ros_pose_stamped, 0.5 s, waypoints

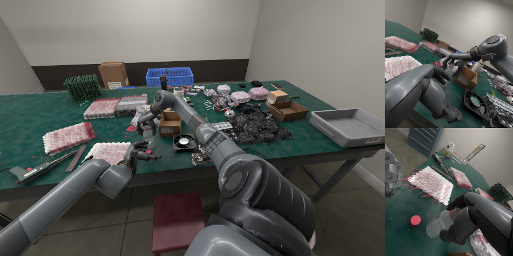R 648 -443 836, 0 1 -100, 87 50 1, 42, tips 16 18 123, 26 77 124, 6 75 124, -13 40 62. L 504 -342 874, -14 -87 -48, -99 16 -1, 80, tips 17 1 123, 28 -94 125, 6 -95 125, -17 -95 121. Camera 100 -71 1337, 46 -65 -60, -82 -58 0
right_pose: {position: {x: 0.6477, y: -0.4435, z: 0.8363}, orientation: {x: 0.500, y: 0.866, z: 0.003, w: 0.000}}
right_gripper: {position: 0.0416}
right_thumb: {thumb_x: 0.0163, thumb_y: 0.0176, thumb_z: 0.1232}
right_index: {index_x: 0.0263, index_y: 0.0769, index_z: 0.1244}
right_middle: {middle_x: 0.0056, middle_y: 0.0745, middle_z: 0.1239}
right_ring: {ring_x: -0.0132, ring_y: 0.0402, ring_z: 0.0621}
left_pose: {position: {x: 0.5043, y: -0.3421, z: 0.8744}, orientation: {x: 0.557, y: -0.655, z: 0.334, w: 0.388}}
left_gripper: {position: 0.0795}
left_thumb: {thumb_x: 0.0168, thumb_y: 0.0014, thumb_z: 0.1233}
left_index: {index_x: 0.0279, index_y: -0.0944, index_z: 0.1246}
left_middle: {middle_x: 0.0056, middle_y: -0.0950, middle_z: 0.1247}
left_ring: {ring_x: -0.0169, ring_y: -0.0952, ring_z: 0.1211}

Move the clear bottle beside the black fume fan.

right_pose: {position: {x: 0.6479, y: -0.4437, z: 0.8428}, orientation: {x: 0.500, y: 0.866, z: 0.003, w: 0.000}}
right_gripper: {position: 0.0266}
right_thumb: {thumb_x: 0.0179, thumb_y: 0.0373, thumb_z: 0.1192}
right_index: {index_x: 0.0254, index_y: 0.0643, index_z: 0.1223}
right_middle: {middle_x: 0.0056, middle_y: 0.0646, middle_z: 0.1211}
right_ring: {ring_x: -0.0132, ring_y: 0.0407, ring_z: 0.0582}
left_pose: {position: {x: 0.5042, y: -0.3421, z: 0.8744}, orientation: {x: 0.557, y: -0.655, z: 0.334, w: 0.388}}
left_gripper: {position: 0.0797}
left_thumb: {thumb_x: 0.0163, thumb_y: 0.0014, thumb_z: 0.1237}
left_index: {index_x: 0.0282, index_y: -0.0950, index_z: 0.1252}
left_middle: {middle_x: 0.0056, middle_y: -0.0947, middle_z: 0.1247}
left_ring: {ring_x: -0.0174, ring_y: -0.0954, ring_z: 0.1211}
